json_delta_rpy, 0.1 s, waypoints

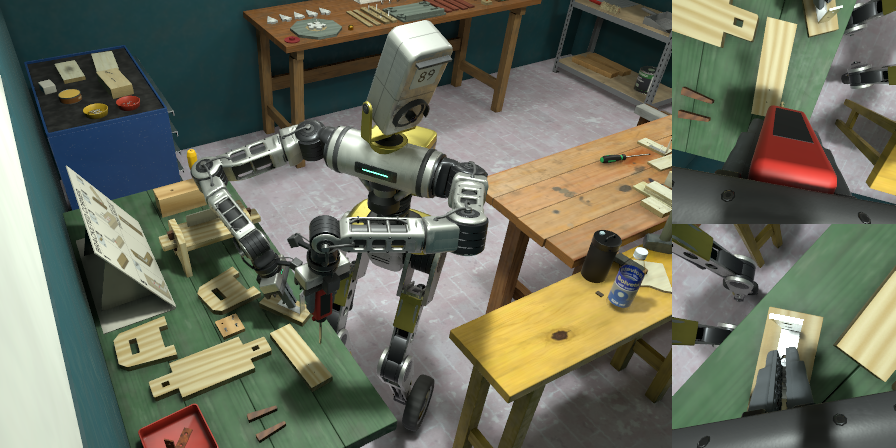R 363 -114 862, -15 37 -92, 93 37 0, 6. L 481 41 1047, -4 -8 -100, -88 48 0, 42. Base. Camera 1267 475 1988, -70 -35 -63, -46 89 1

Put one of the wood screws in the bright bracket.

{"right": {"position": {"x": 0.0, "y": 0.0, "z": -2.0}, "grip": 0.04}, "left": {"position": {"x": -0.9, "y": -0.4, "z": 0.7}, "grip": 0.29}, "base": {"forward": 0.2, "left": 0.1, "turn_left": 0.0}}
